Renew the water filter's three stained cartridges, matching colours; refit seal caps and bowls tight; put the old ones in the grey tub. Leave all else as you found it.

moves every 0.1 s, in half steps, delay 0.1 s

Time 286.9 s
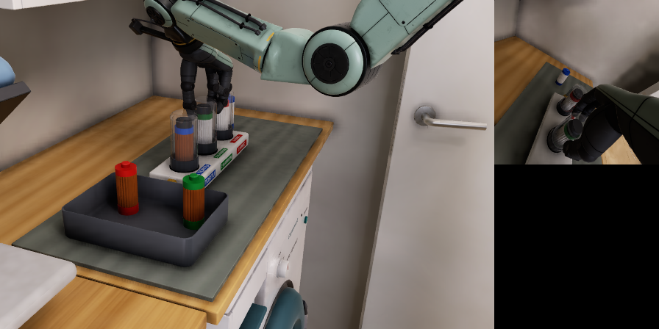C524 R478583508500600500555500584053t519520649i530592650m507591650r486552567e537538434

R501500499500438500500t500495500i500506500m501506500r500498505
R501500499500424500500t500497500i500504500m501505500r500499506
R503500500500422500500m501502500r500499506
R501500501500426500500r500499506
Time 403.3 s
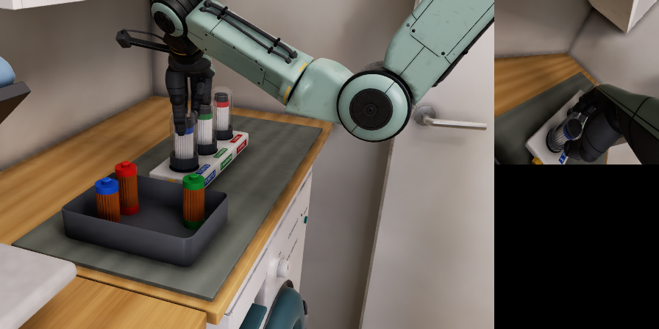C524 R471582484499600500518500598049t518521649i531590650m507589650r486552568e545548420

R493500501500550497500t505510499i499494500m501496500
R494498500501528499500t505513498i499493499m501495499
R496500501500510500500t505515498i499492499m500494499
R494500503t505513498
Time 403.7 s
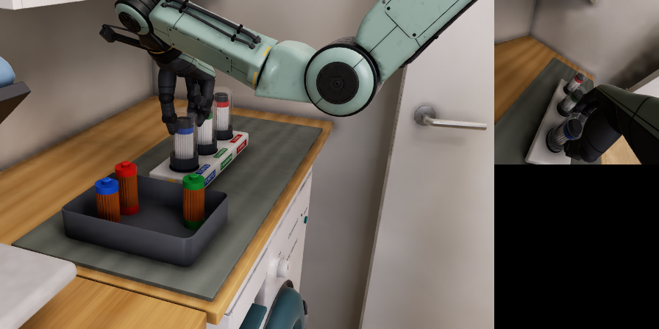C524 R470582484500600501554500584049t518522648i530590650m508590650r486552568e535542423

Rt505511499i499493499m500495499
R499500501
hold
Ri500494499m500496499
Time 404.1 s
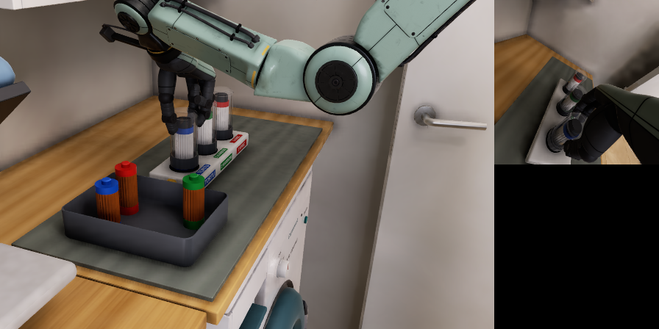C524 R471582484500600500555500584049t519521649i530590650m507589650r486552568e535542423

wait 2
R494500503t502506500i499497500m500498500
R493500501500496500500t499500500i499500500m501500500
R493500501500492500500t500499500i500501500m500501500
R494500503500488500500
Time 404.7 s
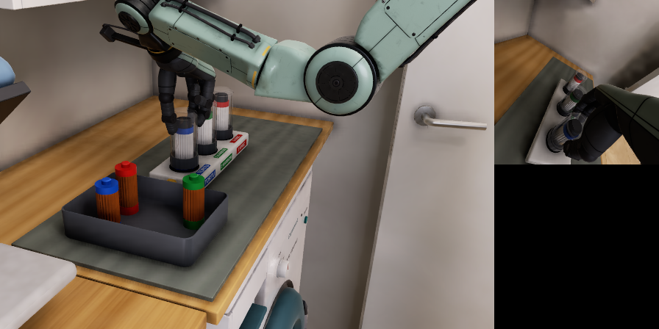C524 R470582484500600500553500585051t518520649i530591650m507590650r486552568e535542423

R496502501500478500500t501499500i500501500m500501500
R499502499500464500500t501499500i500502500
R501500499500444500500t501495500i500505500m500505500r500500501
R501500499500426500500t501496500m501506499r500498505
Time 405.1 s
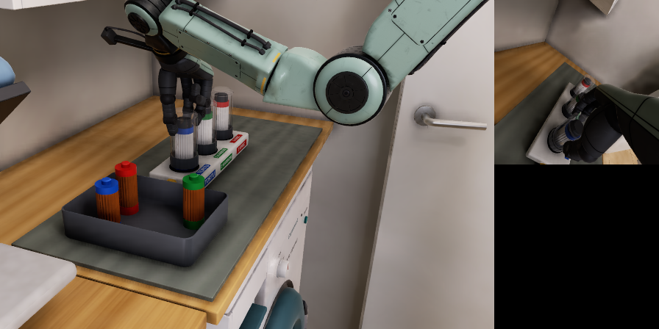C524 R470582484500600500534500594054t519519649i530593650m507592650r486552568e539544422

R500500500500418500500r500497508
R501500501500420500500m501501500r500498508
R501500501501424501500r500499506
R500500500500428503500
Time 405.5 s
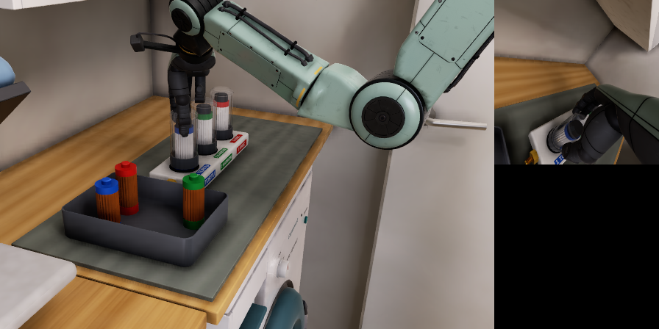C524 R470582484501600500474500597062t520515649i530596650m508597650r486549577e552552419

R500500500499430501500
R501500501499430501500r500500501
R501502501500430503500
R501502501499432501500
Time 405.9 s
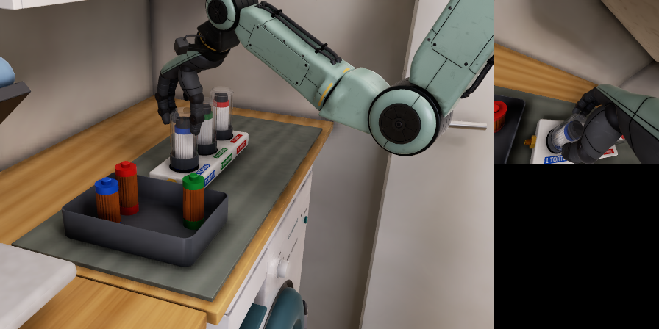C524 R470582484501600500428500570062t520515649i530596650m508597650r486548579e560554420

R500500500499432501500
R499500501499430501500
R501502501497430500500
R501500501497430500500
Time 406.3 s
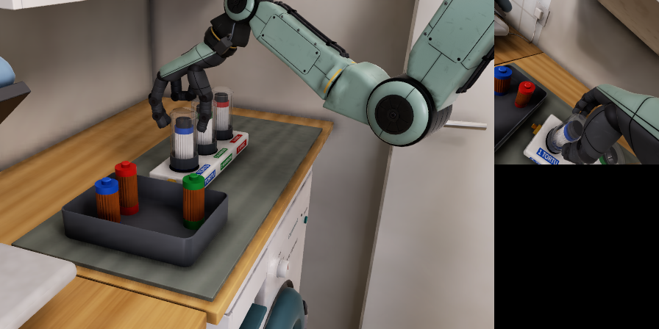C524 R470582484500600501403500524062t520515649i530596650m508597650r486548579e561553426

R500500500499426501500
R499500501500422500500
R500498500499420499500
R501498501497416497500
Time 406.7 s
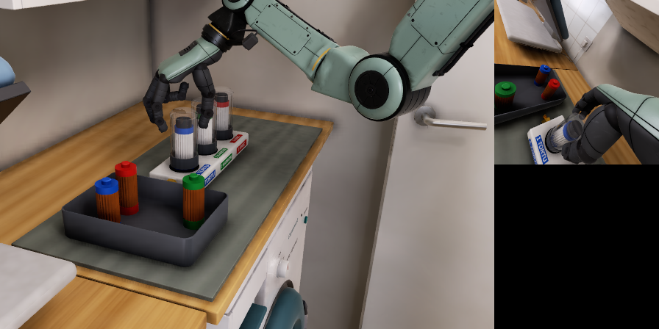C524 R470583484500600501405500468062t520515649i530596650m508597650r486548579e556548437

R501500501499416499500
R500498500497418500500
R500498500497430500500
R499496499499450499500
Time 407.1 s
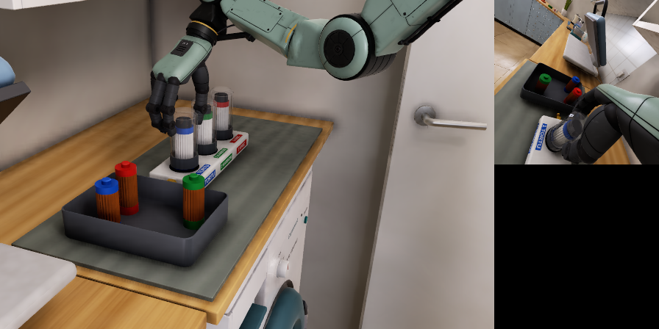C524 R470583485499600501442500419062t520515649i530596650m508597650r486548579e544536449

R500498497499472499500
hold
hold
R501498501
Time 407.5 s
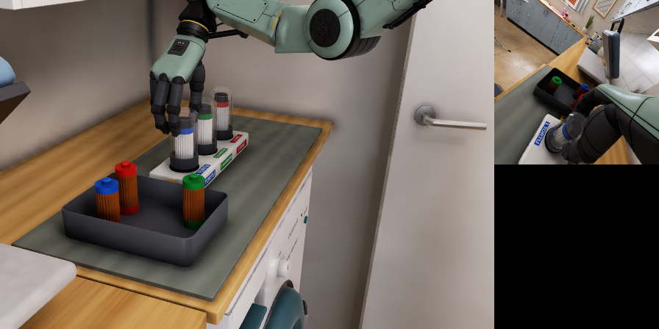C524 R470582484499600500457499410062t520515649i530596650m508597650r486548579e539529453

hold
hold
hold
R501500501
hold
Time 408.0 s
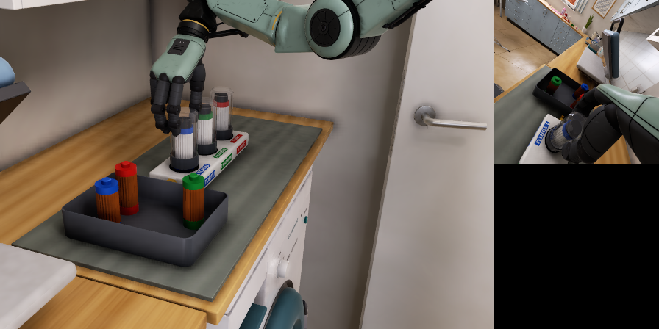C524 R470582485500600500457500410062t520515649i530596650m508597650r486548579e539529453

hold
hold
Rt500503500i500498500m500497500
Rt500505500i500495500m500495500
Rt500505500m500495500
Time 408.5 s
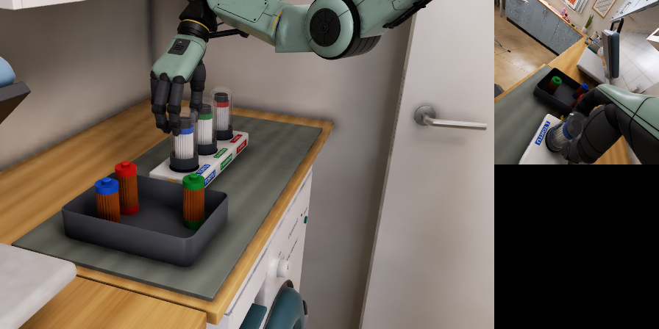C524 R470582485500600500457500410059t520517649i530595650m508595650r486548579e539529454

Rt500504500i500495500m500495500
Rt500501500i500499500m500499500
Rt500510499i500495499m500496499r500500498
Rt501518497i499491499m499493498r500500496
Rt501522495i499489498m499490497
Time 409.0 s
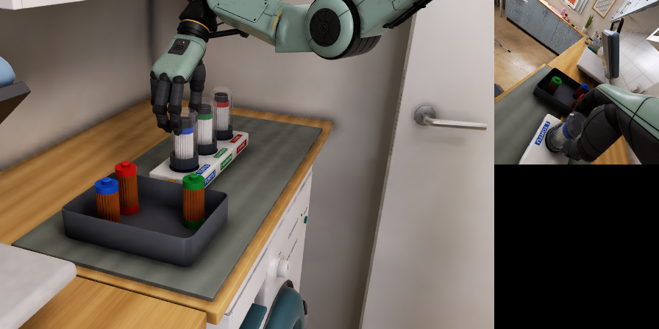C524 R470582485500600500457500410051t520521649i531591650m508590650r486548579e539529454

R500500500501504499500t501520496m500492497r500500497
R499500499500518500500i499488499m500490498r500500497
R499500499500536500500t502517497i499490498m500491498r500500497
R500500500500558500500t502515498i499491499m500493499r500501497
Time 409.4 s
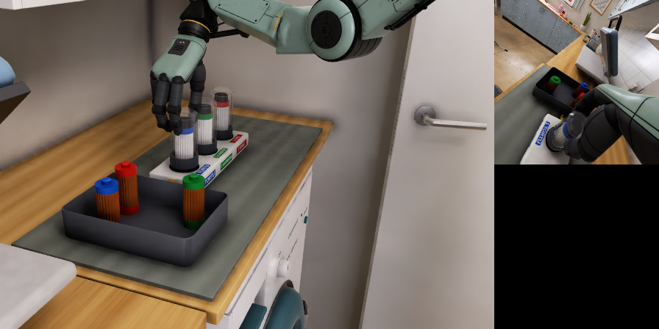C524 R470582485500600500449500414048t519522648i531590650m508589649r486549574e542532452

R500502500500574500500t501512498i499493499m500495499r500501497
R499502499501580501500t501510498i499494499m500496499r500501497
R499502499501582501500t501508499i499495499m500497499r500501497
R499500499500582500500i500496500
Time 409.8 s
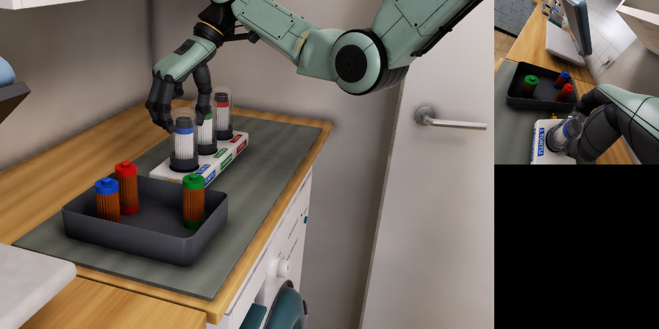C524 R470582485500600500415500447049t519521648i531590650m508589649r486550570e550542444

R499500499500580500500t501512499i500495500r500502498
R499500499501578501500t502514498i499494499m500496499
R499500499503576500500t502513499i499495499
R499500499501572499500t503511499i499496499m500497500
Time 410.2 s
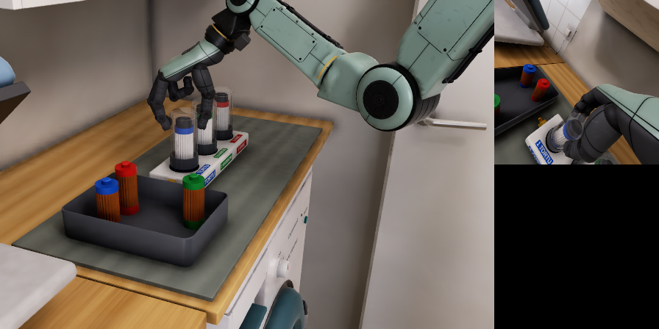C524 R470582485500600499400500506049t518520649i531589650m508588649r486552567e559551431

R496500499500570500500
R496500499503568500500t503509499i499497500m500498500
R496500499503568500500t503509499
R496500499501568499500t503508499i500498500
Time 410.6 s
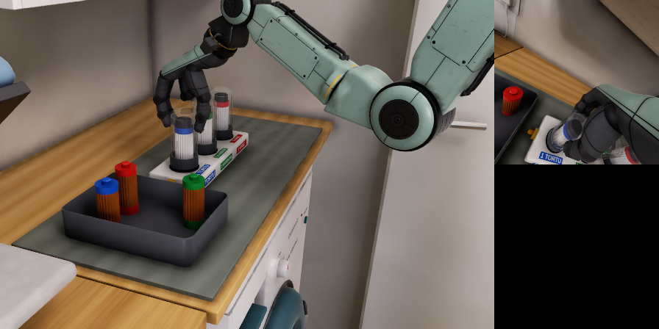C524 R470582485500600499417500556049t518520649i530589650m508588650r486552567e562554423

R496500499501568499500t503507499r500499501
R496500499501570499500m500499500r500499502
R496500499501572499500t504507500r500499503
R496500499501574499500t504509499
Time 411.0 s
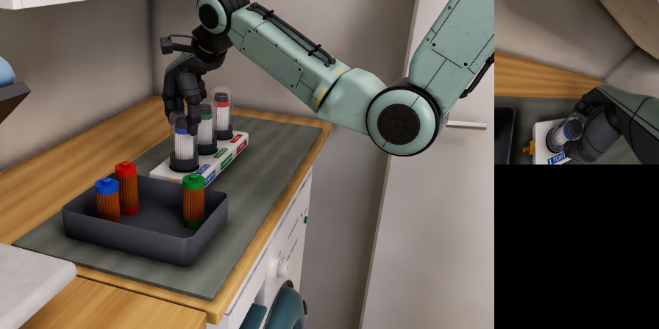C524 R470582485500600500456500590050t518520649i531589650m508589650r486551568e558554419

R494500500501576499500
R494500500500580497500t504508499r500500499
R493500501499582499500r500500499
R493500501500574497500m500498499
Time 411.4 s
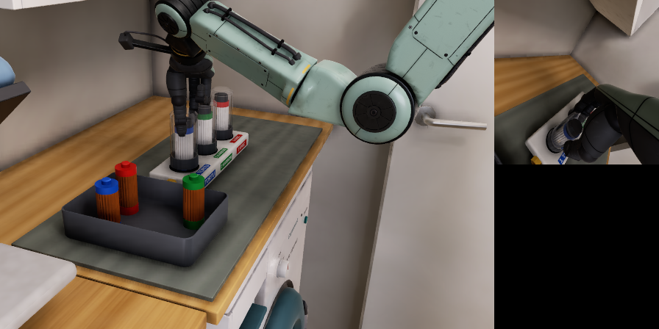C524 R471583485499600500513500599050t519520649i531589650m508589650r486551570e546549420

R496500501500556497500
R496500501501536499500t505509499i499496499m500497499
R496500501500516500500t505511499i499495499m500496499r500501499
R496500501499504499500t506512499
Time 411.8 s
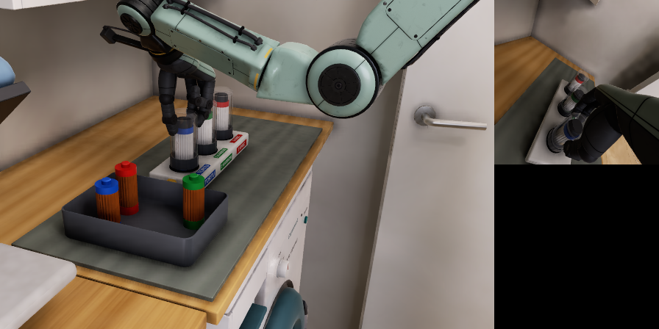C524 R470583484500600501553500584050t518521648i530589650m508589650r486551569e536542423

Rt505513498i500494499m500495499r500501498
hold
R499502501500500500500
Rt504512499i499494499
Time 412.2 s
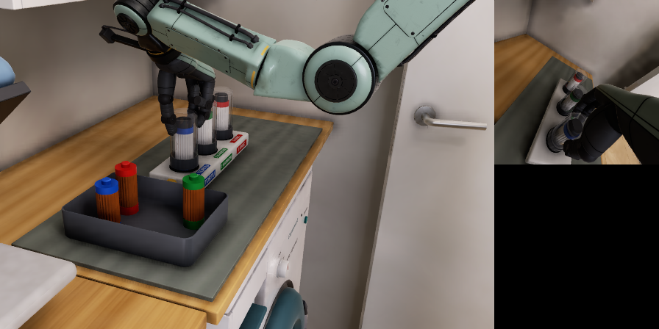C524 R470583484500600500555500583049t519522648i531590650m508589650r486552568e535541423

hold
hold
R496500501500498500500t502508499i500496499m500497499
R494500503500496500500t501502500i500499500m500499500
R494500503500492500500t500499500i500501500m500501500
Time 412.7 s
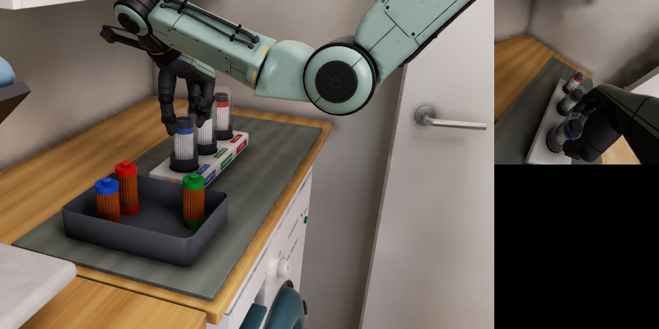C524 R470583484500600500555500584049t520521649i530590650m508589649r486552567e535541423

R494500503500488500500
R496500501499478499500t501499500i500501500m500501500
R499500501499464499500i500502500m500501500
R500500500500442500500t501496500i500504500m500503500
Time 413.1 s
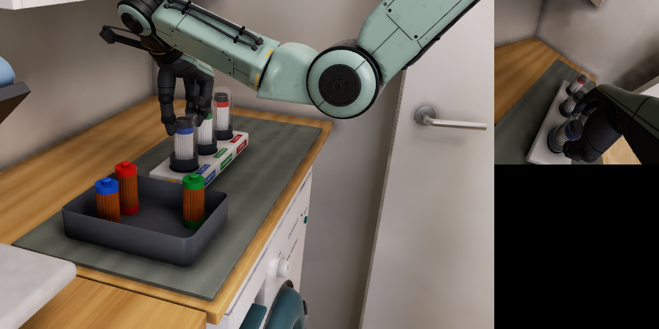C524 R470583485500600500546500589052t519519649i530591650m508591650r486552567e537543423

R501500499500424500500t500495500i500505500m501506500r500498504
R503500497501418501500t499496500r500497507
R503500500501420501500t499499500m500502500r500497508
R501502501500424500500r500499507
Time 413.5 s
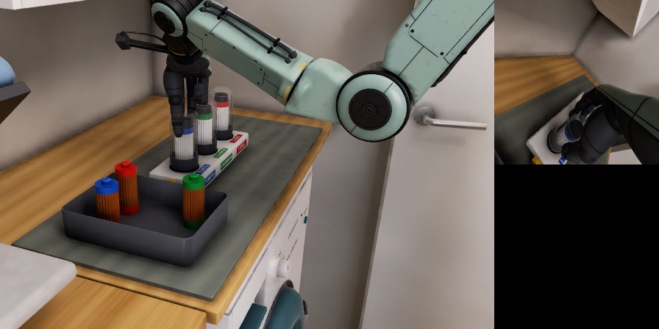C524 R470583485500600500496500600062t520515649i530596650m508596650r486550571e549550419

R500502500499428501500t500501500r500500505
R500500500500428503500
R501500501500430503500
R501500501499432501500r500500501
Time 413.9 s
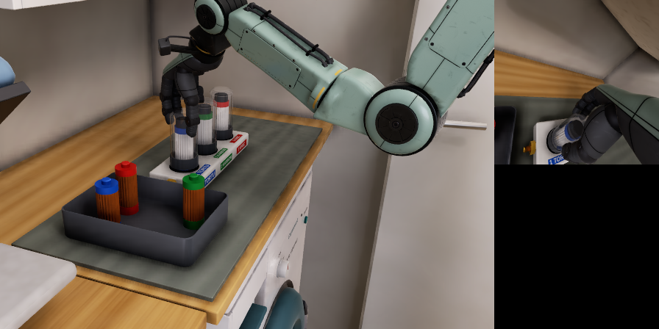C524 R470583485500600500443500582062t519515649i530596650m508596650r486549579e559554419

R501500501500432500500
R500500500500432500500
R500502500499430501500
R500502500497428500500
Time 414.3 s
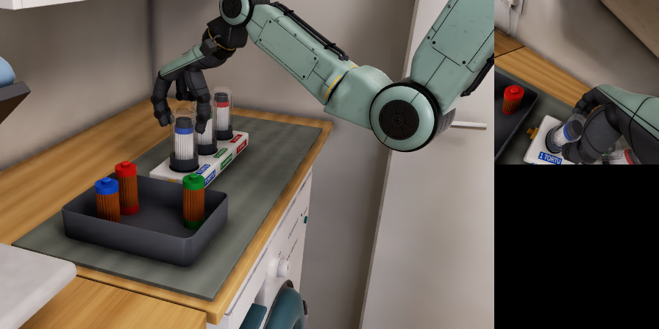C524 R470583485501600501407500537062t520515649i530596650m508596650r486549580e561553426

R501500501497428500500
R501500501497426500500
R500500503497422500500
R499500501497418500500
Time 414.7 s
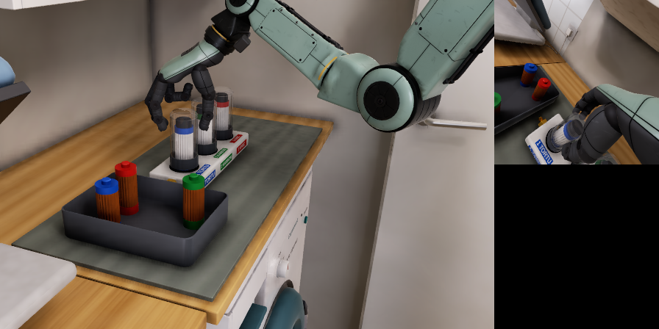C524 R470583485500600501401500490062t520515649i530596650m508596650r486549580e557550434

R500498500499416501500
R500498500500416500500
R500498500499418499500
R500498500497430497500
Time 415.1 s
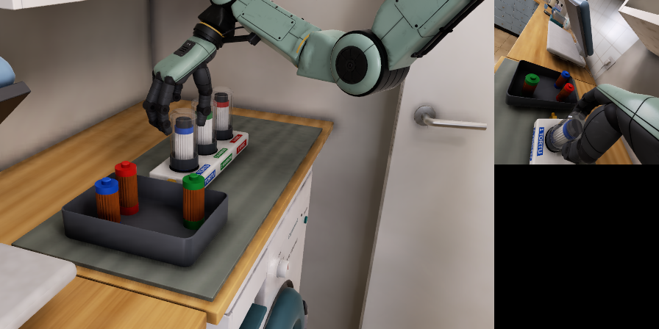C524 R470583485499600501425500434062t520515649i530596650m508596650r486549580e547539446

R500496500499450499500
R500496497499472499500
R501498499
R503500500500498500500
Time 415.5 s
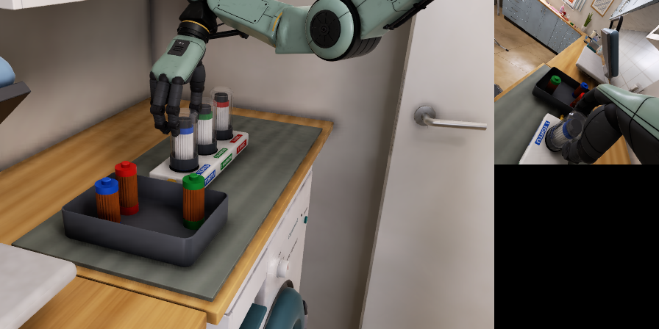C524 R469583485500600500457500410062t520515649i530596650m508596650r486549580e538529453

hold
R500500500t500501500i500499500
Rt500504500i500496500m500496500
Rt500505500i500495500m500495500
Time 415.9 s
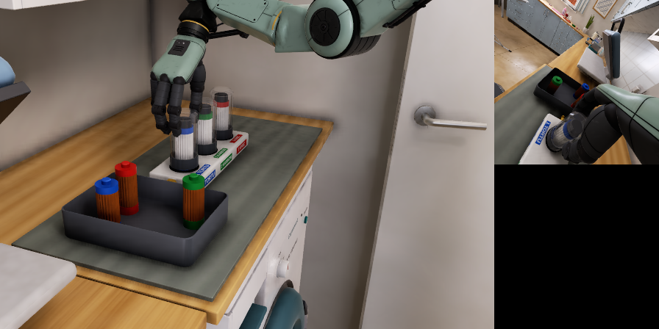C524 R470583485500600500458500409062t520516649i530596650m508596650r486549580e538528454

Rt500505500i500495500m500495500
Rt500504500m500496500
Rt500505500
Rt501514498i500494499m500495499r500500497
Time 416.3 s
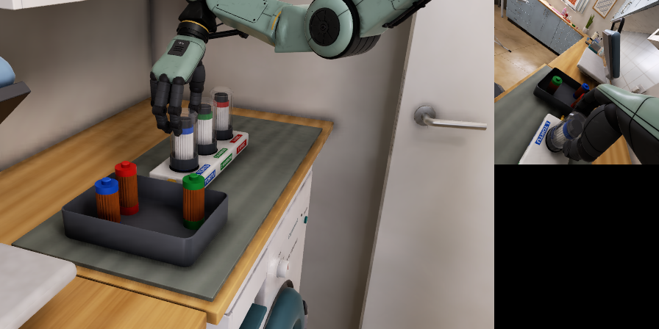C524 R470583485500600500458500409052t520520649i530591650m508590650r486549580e538528454

Rt502522495i499490498m500492497
Rt502520496r500500496
R500500500500512500500i499488499m500491498r500500497
R499500499500528500500t501517498i499489499m500492499r500500497
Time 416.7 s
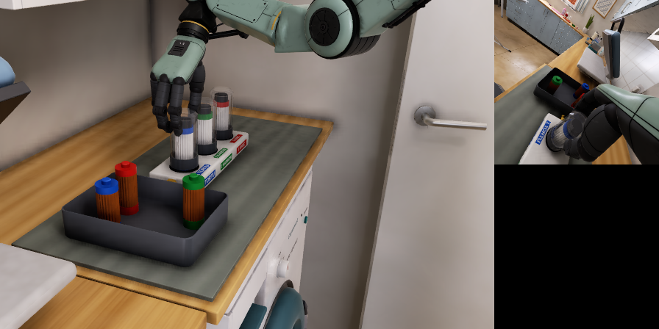C524 R470583485500600500458500409048t519523648i530591650m508589649r486549576e538528454

R500500497500548500500t501515498i499490499m500493499r500501497
R500500500500566500500t501514498i499492499m500495499r500501497
R500502500500578500500t501510498i500495499m500497499r500501497
R500502500501582501500t502507499i500496499m500498499r500501497
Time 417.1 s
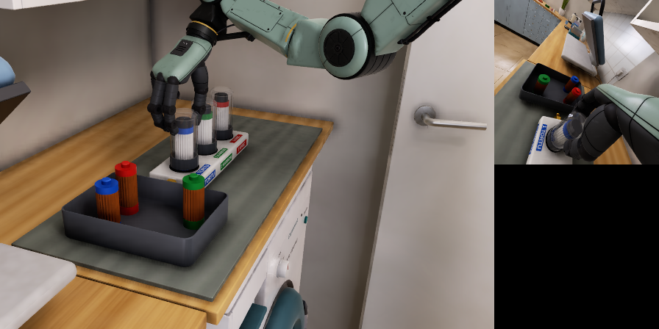C524 R470583485500600500429500429048t519521649i531590650m508588650r486550572e546537448

R499500499501582501500t502505500i499497500m500499500
R499500499500582500500t502506500
R499502499500580500500t502510499i499496500m500498500
R499502499501576501500t502509498i500497499
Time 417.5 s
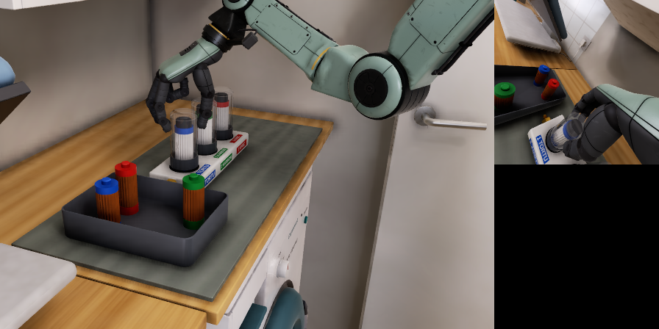C524 R470583485500600499401500484050t519520649i531590650m508588650r486551569e556548436

R499500499503572500500t502508499m500499499
R497500497501570499500t502506500i500498500r500500501
R497500497501568499500t502509499i499497499
R497500497503568500500t503514498i499495499m500496499
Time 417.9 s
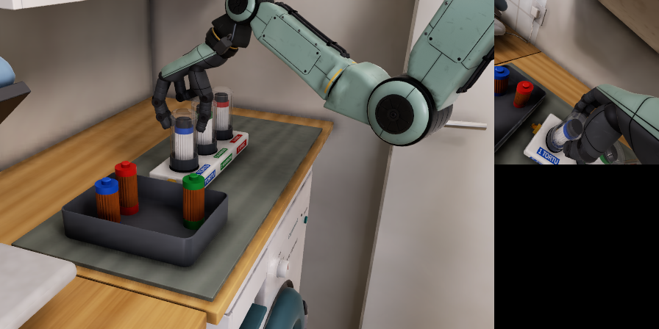C524 R470583485500600499408500539050t519520649i531589650m508588649r486551569e561554425

R497500497503568500500t504515498r500501499
R496500499501566499500i500494499r500501498
R494500500501568499500
R493500498501570499500t504513498
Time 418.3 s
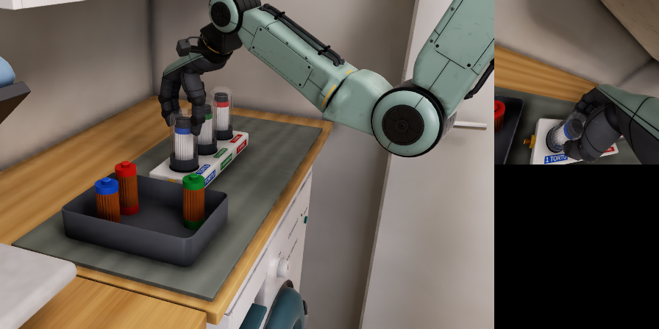C524 R471583485500600499444500583049t518521649i531589650m508588649r486552569e559554419

R493500498501572499500i499495500r500500499
R494498500501576499500
R494498500500580497500t505512499m500497500
R493500501500582497500
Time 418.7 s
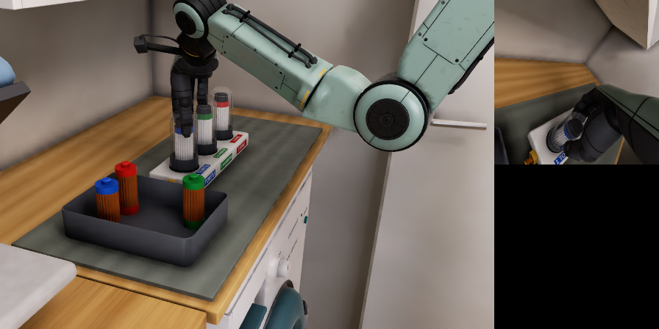C524 R471583485499600500498500600049t518521649i530589650m508588649r486552568e548550419

R493498501500580497500t505510499i500496499m500498500
R493498501500564497500t505509499i500497499
R493500501500546497500t505507499m500499499r500500501
R494500503500524500500
